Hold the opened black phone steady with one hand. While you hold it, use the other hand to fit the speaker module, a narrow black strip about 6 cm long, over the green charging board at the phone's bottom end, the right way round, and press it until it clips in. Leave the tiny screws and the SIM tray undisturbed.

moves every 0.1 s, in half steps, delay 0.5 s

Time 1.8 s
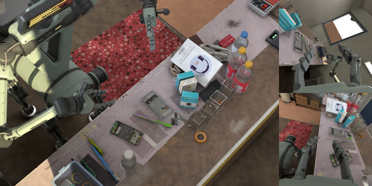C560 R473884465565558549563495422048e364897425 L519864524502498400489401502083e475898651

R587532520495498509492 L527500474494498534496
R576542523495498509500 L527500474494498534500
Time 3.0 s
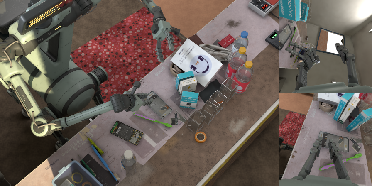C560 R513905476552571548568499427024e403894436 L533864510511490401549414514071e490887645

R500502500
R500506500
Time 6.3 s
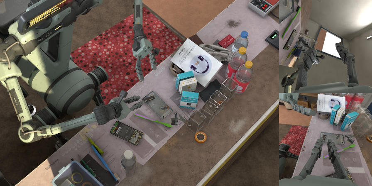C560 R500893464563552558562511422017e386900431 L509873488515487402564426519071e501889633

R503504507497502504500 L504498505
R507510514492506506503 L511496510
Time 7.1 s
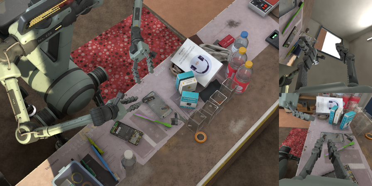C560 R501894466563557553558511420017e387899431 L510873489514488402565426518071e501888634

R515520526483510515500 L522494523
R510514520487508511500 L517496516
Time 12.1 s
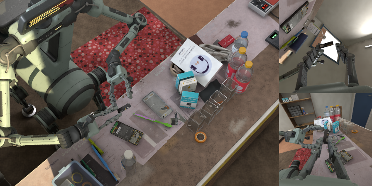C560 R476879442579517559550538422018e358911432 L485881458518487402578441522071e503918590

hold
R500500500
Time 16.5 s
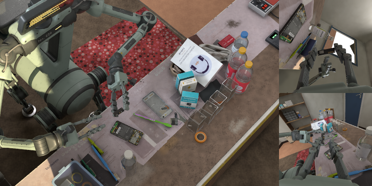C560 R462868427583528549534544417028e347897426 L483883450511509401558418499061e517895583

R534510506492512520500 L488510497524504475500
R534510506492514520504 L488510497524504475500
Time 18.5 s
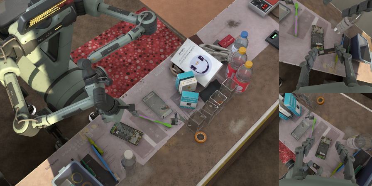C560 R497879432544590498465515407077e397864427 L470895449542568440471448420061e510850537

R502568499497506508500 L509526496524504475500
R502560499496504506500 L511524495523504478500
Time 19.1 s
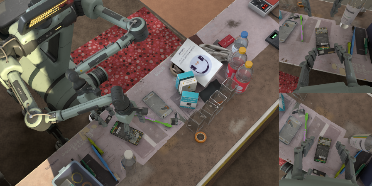C560 R501895432530595489455504411077e404868431 L470901449560567457456483412061e499845524

L500502500500500500500
R500500500
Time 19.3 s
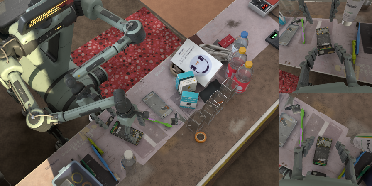C560 R502902432528595487454502411077e404870431 L471904448565565462454494411061e496845521

hold
hold
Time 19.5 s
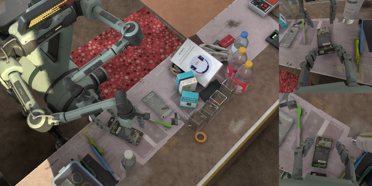C560 R502904432526595486453500411077e405870431 L471905448568564464454499411061e496845520

hold
R500504500 L505502497
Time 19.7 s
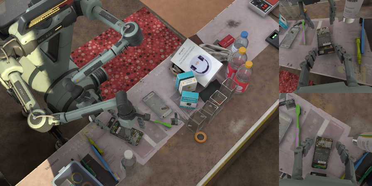C560 R502905432526596486453500412077e405870431 L472905448568564464453499411061e496845520

R500510500 L509504496
R501516502 L513506494501500502500
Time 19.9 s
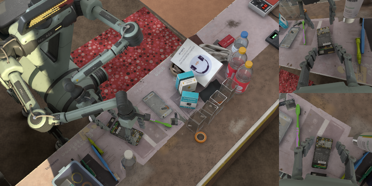C560 R502905432526596486453500412077e405870431 L471905448568564464454499411061e495845520

R499518503500498500500 L516508492
R501518502 L518510491501498502500
R500516500 L516510492
R500514500 L511508495501500502500
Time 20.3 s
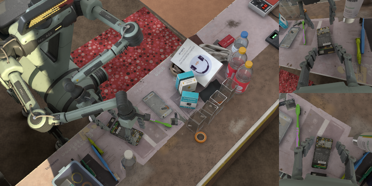C560 R502906432526596486453500412077e405871431 L472906448568564464454499411061e496845520

R500510500 L507506497
R500506500 L504506498
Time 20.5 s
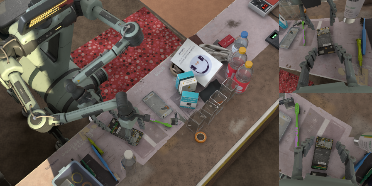C560 R502908432526596486453500412077e404872431 L474906447567565464454499411061e497846521

R500504500
hold
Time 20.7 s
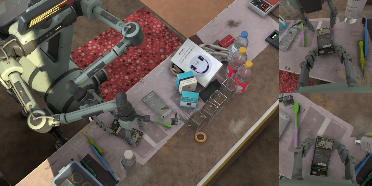C560 R502910432526596486454500411077e404873431 L476908446567565465454499411061e497847521

R500500500500500500487 L500500500
hold
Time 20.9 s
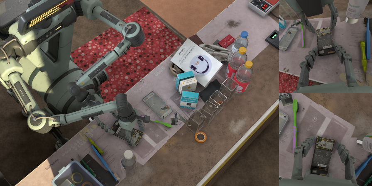C560 R502911432526596486454500411077e404874431 L477908445567566465454499411061e497847522

hold
hold
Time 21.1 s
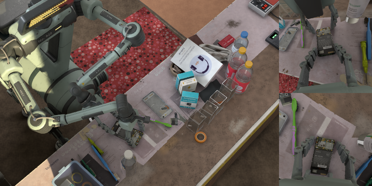C560 R502912432526596486454500411077e404874431 L477909445567566465454499411061e498847522

hold
hold
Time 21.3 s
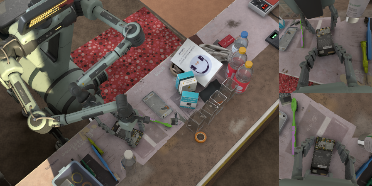C560 R502912432526596486454500411077e404874431 L477909445567566465454499411061e498847522

hold
R500500500500500500495
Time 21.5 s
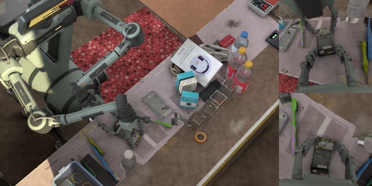C560 R502912432526596486454500411073e404874431 L477909445567566465454499411061e498847522

hold
hold
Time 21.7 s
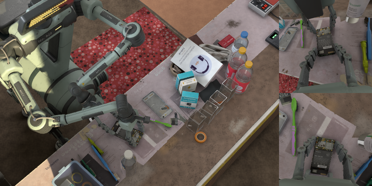C560 R502912432526596486454500411068e404874431 L477909445567566465454499411061e498847522

hold
L500502500
L500504500
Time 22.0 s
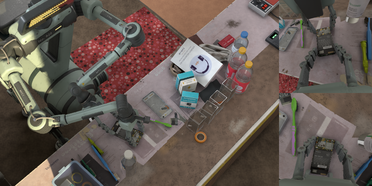C560 R502912432526596486454500411067e404874431 L477909445567566465454499411061e498847522

L500504500
L500504500498500501500
hold
L501502502
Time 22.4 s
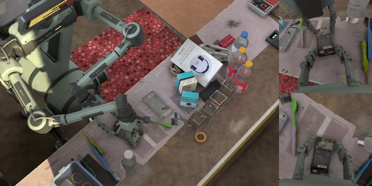C560 R502912432526596486454500411067e404874431 L477909445567566465454499411061e498847522

hold
hold
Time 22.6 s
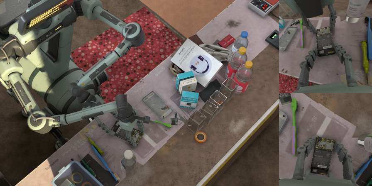C560 R502912432526596486454500411067e404874431 L477910445567566465454499411061e498848522

hold
L500500500500500500505
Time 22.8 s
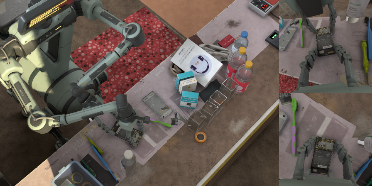C560 R502912432526596486454500411067e404874431 L477910445566566465454498411061e498848522

hold
hold
hold
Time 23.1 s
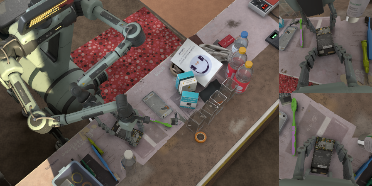C560 R502912432526596486454500411067e404874431 L477910445566566465454498411061e498848522

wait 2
L500498500
L500490500
L500488500500500500480
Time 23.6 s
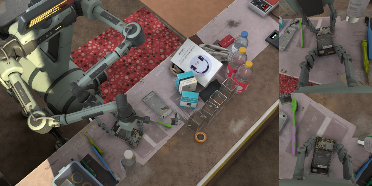C560 R502912432526596486454500411067e404874431 L477910445566566465454498411066e498848522

L500492500
L498496501499500498460
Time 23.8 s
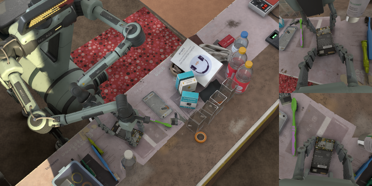C560 R502912432526596486454500411067e404874431 L477910445566566465454498411066e498848522

L493498503500500496460
L491502504500500496467
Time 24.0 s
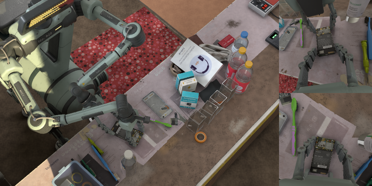C560 R502912432526596486454500411067e404874431 L477909445566566465454498411066e498847522

L496504502
L500508500
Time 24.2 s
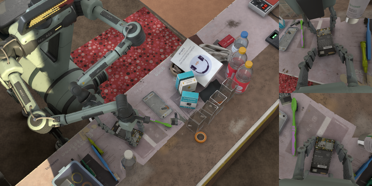C560 R502912432526596486454500411067e404874431 L477908445566566465454498411066e498847522

L500510500
L500510500
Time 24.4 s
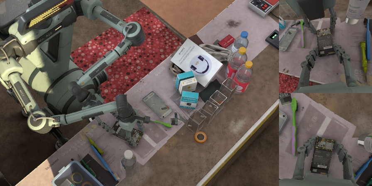C560 R502912432526596486454500411067e404874431 L476908446567565464454499411045e497847521

L500510500
L500512500
